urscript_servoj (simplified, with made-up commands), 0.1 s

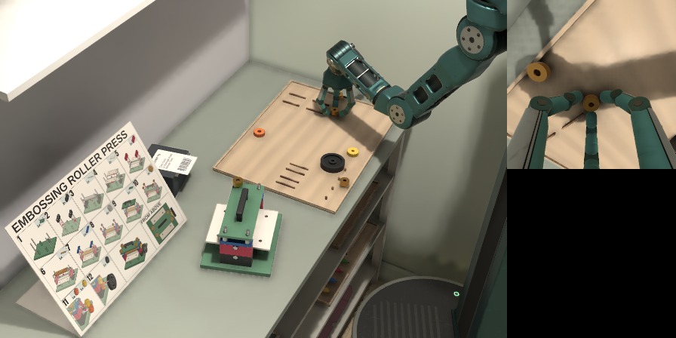R joints 47 24 80 -28 -76 -135, 375 -383 30, 0 1 -100, 3 100 1, 33, tips 0 -25 152, 21 12 152, -22 12 153. Torso joints 695. Base. Camera 451 1415 1303, 7 -76 -65, -99 -10 1
servoj([0.8134, 0.4137, 1.4026, -0.4872, -1.3198, -2.3484])
rq_move(198)
set_thumb([0.000, -0.025, 0.152])
set_index([0.021, 0.012, 0.152])
set_middle([-0.022, 0.012, 0.153])
set_torso([0.695])
set_base([0.000, 0.000, 0.0000])

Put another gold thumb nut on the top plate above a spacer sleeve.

servoj([0.8132, 0.4138, 1.3984, -0.4889, -1.3138, -2.3455])
rq_move(197)
set_thumb([0.000, -0.025, 0.153])
set_index([0.022, 0.012, 0.153])
set_middle([-0.022, 0.013, 0.153])
set_base([0.000, 0.000, -0.0001])
